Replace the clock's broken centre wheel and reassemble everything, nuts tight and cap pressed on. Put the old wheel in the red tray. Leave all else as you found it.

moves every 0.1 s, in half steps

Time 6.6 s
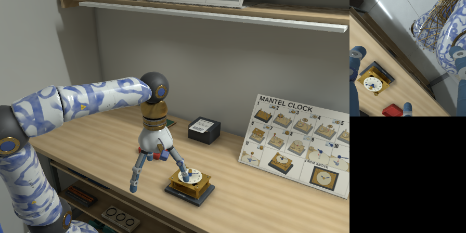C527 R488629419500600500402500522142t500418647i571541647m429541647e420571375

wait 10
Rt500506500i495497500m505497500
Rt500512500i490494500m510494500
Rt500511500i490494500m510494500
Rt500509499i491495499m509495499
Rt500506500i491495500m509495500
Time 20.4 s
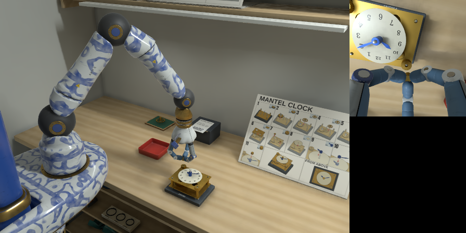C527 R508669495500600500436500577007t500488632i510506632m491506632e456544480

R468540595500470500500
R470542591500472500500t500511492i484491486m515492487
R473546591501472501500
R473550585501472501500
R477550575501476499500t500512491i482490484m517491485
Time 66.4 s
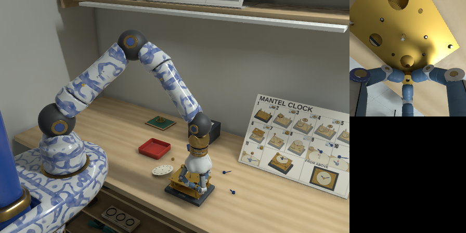C527 R521676460500600500599500487013t500485631i513507632m488507631e468557488

R501500501500384503500
R500500500500386503500
R500500500500384500500
R500500500500382500500
R500500500500384500500
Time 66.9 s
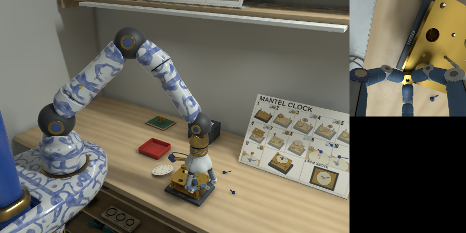C527 R521676460500600500557500582013t500485631i513507631m488507631e468553477

R500500500500384500500e498494467
R500500500499384501500
R500500500499384501500
R500500500501384501500
R500500500500384500500
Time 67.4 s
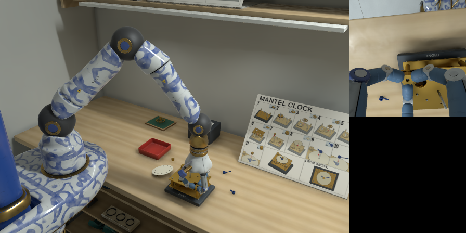C527 R520676460500600500454500589013t500485631i513507632m488507631e467552467

R500500500500392500500
R501500499500432500500
R501500499500474500500
R503500500500496500500
Rm511492491
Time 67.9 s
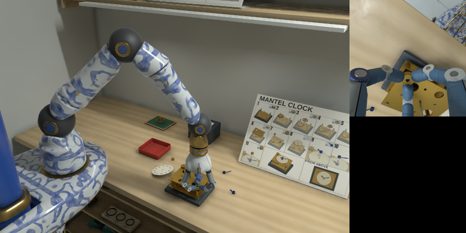C527 R520676460500600500415500552013t500485631i513507632m488507631e467552461

Rt500507495i490494493m509493493
R500500500500504500500t500502499i496498498m503498498
R500500500500506500500t500499500i500500501m499500500
R501500499500510500500t500498500i501501500m499501500
R500500500500522500500t500498500i501501500m498501500
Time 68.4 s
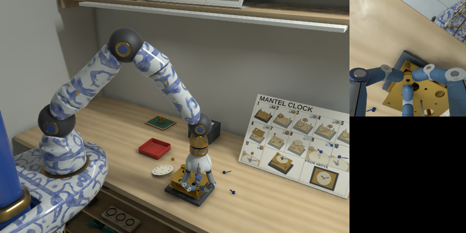C527 R521676460500600500417500556016t500484631i514508633m487508631e467551462

R500500500500558500500t500497500i502501499m498501500
R500500500500596500500m498501500
R500500500500614500500i502501500e502504544
R500500500500616500500m499500500
R501500501500616500500t500499501m498500501
